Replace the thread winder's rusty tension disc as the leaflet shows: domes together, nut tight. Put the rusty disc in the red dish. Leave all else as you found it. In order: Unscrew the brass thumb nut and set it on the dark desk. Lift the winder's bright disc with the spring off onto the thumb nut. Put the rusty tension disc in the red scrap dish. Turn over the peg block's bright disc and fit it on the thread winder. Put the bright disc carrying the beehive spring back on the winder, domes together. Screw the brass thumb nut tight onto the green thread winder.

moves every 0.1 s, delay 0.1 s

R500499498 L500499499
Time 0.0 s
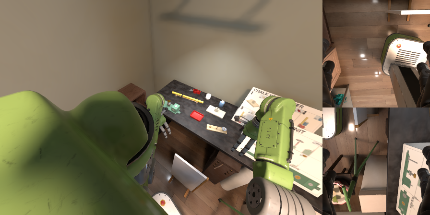C547 R600638321500600500564500577126t518426647i518574647m482574647r482426647e565591254 L492663356506600502575497434126t518574647i518426647m482426647r482574647e477630284 E553546

B500502500
B501507500
B501514501
B502522501
B502529502
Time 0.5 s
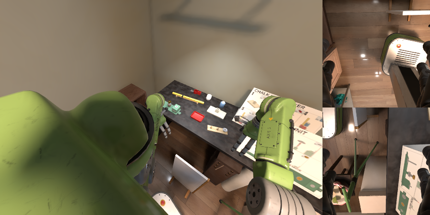C547 R599638322499600501564500577126t518426647i518574647m482574647r482426647e564591255 L491663357506600502575497434126t518574647i518426647m482426647r482574647e476630286 E553546

B503536502
B503542503
B504547503
B504552503
B505556503
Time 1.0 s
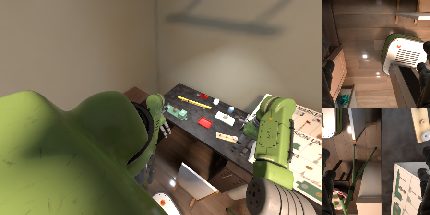C547 R599638321500600500564500577126t518426647i518574647m482574647r482426647e565591254 L492663356506600502575497434126t518574647i518426647m482426647r482574647e477630285 E553546

B505560503
B505562503
B505564503
B505565504
B505565504
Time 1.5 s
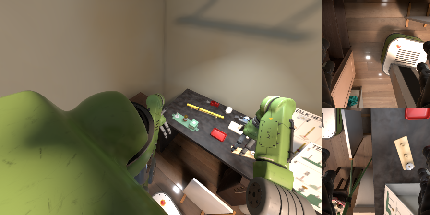C547 R600638321500600500564500577126t518426647i518574647m482574647r482426647e565591254 L492663356506600502575496434126t518574647i518426647m482426647r482574647e477630284 E553546

B505564504
B505561503
B505559503
B505556503
B504551503
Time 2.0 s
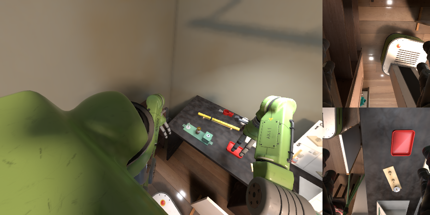C547 R600638321500600500564500577126t518426647i518574647m482574647r482426647e565591253 L492663356506600502575496434126t518574647i518426647m482426647r482574647e477630284 E553546

L500499498 B504546503
B503541502
R500499497 B503535502
B502528501
B502521501
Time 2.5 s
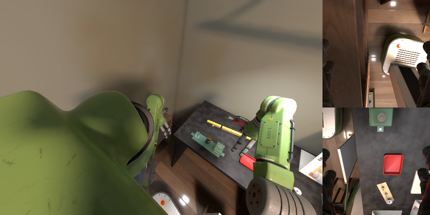C547 R600638321500600500564500577126t518426647i518574647m482574647r482426647e566591251 L492663355506600501575496434126t518574647i518426647m482426647r482574647e478630282 E553546

B501514501
B501506501
B506506501
B517514503
B529525505
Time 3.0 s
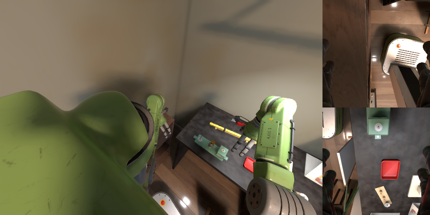C547 R600637322500600501564499577126t518426647i518574647m482574647r482426647e566591257 L492662357506600502575497434126t518574647i518426647m482426647r482574647e477630287 E553546

B537532506
B538533507
B533528506
B521518504
hold
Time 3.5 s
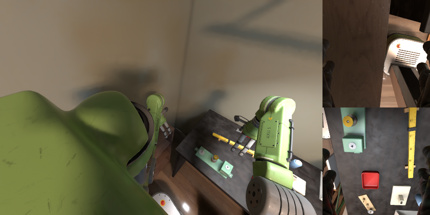C548 R599639319500600499564501577126t518426647i518574647m482574647r482426647e564590249 L491664354506600500575496434126t518574647i518426647m482426647r482574647e476630279 E553546

hold
hold
hold
hold
hold
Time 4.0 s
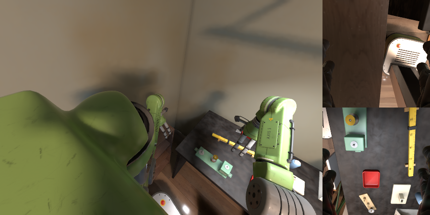C547 R600637322500600501564500577126t518426647i518574647m482574647r482426647e565591256 L492663357506600502575497434126t518574647i518426647m482426647r482574647e477630287 E553546

hold
hold
hold
hold
hold
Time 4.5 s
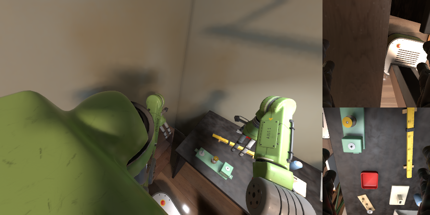C547 R600637321500600500564500577126t518426647i518574647m482574647r482426647e565591254 L492663356506600502575497434126t518574647i518426647m482426647r482574647e477630285 E553546

E488501
E463502
E428504
E395506
E369508
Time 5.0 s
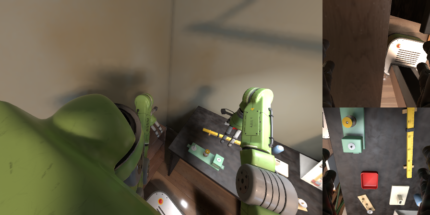C548 R583638337500600500550500587126t518426647i518574647m482574647r482426647e560591265 L471663354506600502585496447126t518574647i518426647m482426647r482574647e468630280 E543547

E355508
E354508
E368508
E394506
E430504
